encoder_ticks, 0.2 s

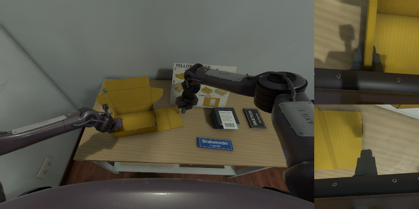R joints 79 22 -109 62 -67 5 117, 547 -160 54, -6 3 -100, 25 -97 -5, 0. L joints 46 56 -82 102 -40 -44 123, 473 244 22, 41 7 -91, 18 -98 1, 9. Torso joints 797. Base. Head 0 54. Camera 125 -2 718, 58 0 -81, 0 -100 0
2948,2295,813,2749,1291,2105,3385,0,2571,2689,1112,3207,1589,1546,3449,9,797,0,0,2048,2049,2667

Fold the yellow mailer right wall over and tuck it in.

2915,2276,803,2699,1319,2105,3360,0,2561,2686,1095,3195,1636,1543,3421,8,796,0,0,2048,2050,2667
